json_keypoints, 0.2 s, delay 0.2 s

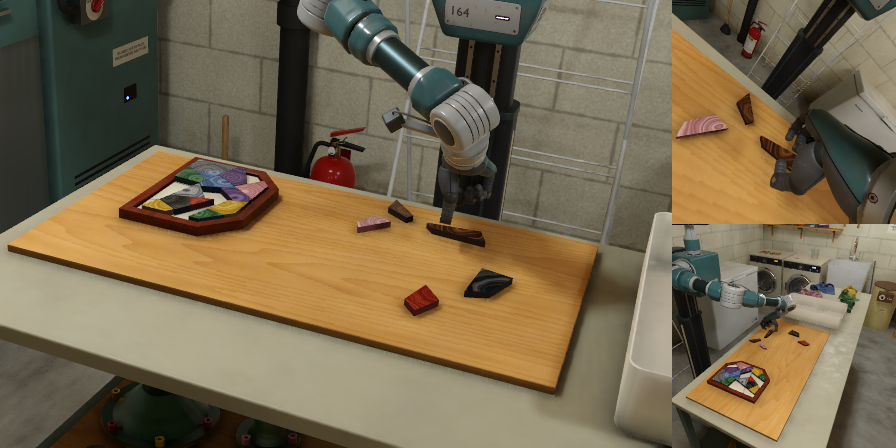R 460 89 47, 0 -1 -100, -100 -8 0, 18, tips 17 24 106, 17 70 108, 6 43 74, -10 40 66, -22 39 60. Base. Camera 1771 382 656, -85 -31 -43, -37 93 7
{"arm": {"points": [459.6, 89.6, 167.4, 478.8, 90.3, 47.4, 440.8, 87.1, 47.4], "thumb": [16.7, 23.7, 106.4], "index": [17.0, 70.4, 107.7], "middle": [6.2, 43.3, 74.3], "ring": [-10.0, 40.1, 66.1], "little": [-21.7, 39.4, 59.9]}, "base": [0.0, 0.0, 0.000]}

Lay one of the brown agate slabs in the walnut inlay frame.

{"arm": {"points": [452.4, 108.5, 149.7, 472.8, 108.8, 29.8, 434.2, 107.8, 29.5], "thumb": [16.6, 24.0, 105.9], "index": [17.0, 70.7, 108.0], "middle": [6.2, 43.3, 74.1], "ring": [-10.3, 40.2, 66.2], "little": [-21.1, 39.9, 59.6]}, "base": [0.1, 0.0, 0.000]}
